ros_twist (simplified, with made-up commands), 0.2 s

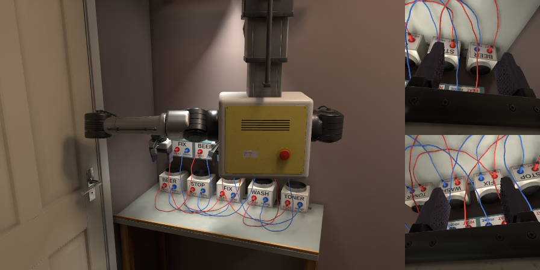R 295 133 305, 21 -3 -98, 29 96 3, 70. L 376 423 291, 20 -5 -98, 30 95 1, 70. Base. Camera -1231 137 838, 96 6 -26, 6 -100 -1

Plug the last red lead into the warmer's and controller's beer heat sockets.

right_twist: {linear: {x: -0.060, y: -0.033, z: 0.001}, angular: {x: -0.10, y: 0.02, z: -0.01}}
right_gripper: {position: 0.070}
left_twist: {linear: {x: -0.036, y: -0.038, z: 0.049}, angular: {x: 0.00, y: 0.00, z: 0.00}}
left_gripper: {position: 0.070}
cmd_vel: {linear: {x: 0.000, y: 0.000}, angular: {z: 0.00}}
